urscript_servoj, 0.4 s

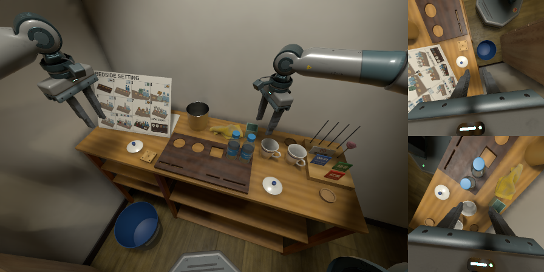R joints 100 49 -103 104 -85 83 -42, 596 -285 190, -1 0 -100, 99 12 -1, 78. L joints 90 55 -74 107 94 -105 117, 572 334 278, 0 0 -100, -90 43 0, 37. Torso joints 728. Base. Camera 134 -6 652, 67 -5 -74, -7 -100 0
servoj([1.7386, 0.8487, -1.7896, 1.8210, -1.4803, 1.4547, -0.7351]) # right
rq_move(100) # right
servoj([1.5624, 0.9579, -1.2957, 1.8632, 1.6386, -1.8262, 2.0334]) # left
rq_move(181) # left
set_torso([0.728])
set_base([0.000, 0.000, 0.0000])

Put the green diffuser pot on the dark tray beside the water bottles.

servoj([1.6266, 0.7369, -1.8346, 1.4948, -1.5134, 1.3498, -0.5596]) # right
servoj([1.5673, 0.9572, -1.2940, 1.8626, 1.6430, -1.8312, 2.0346]) # left
set_torso([0.725])
set_base([0.000, 0.000, 0.0001])
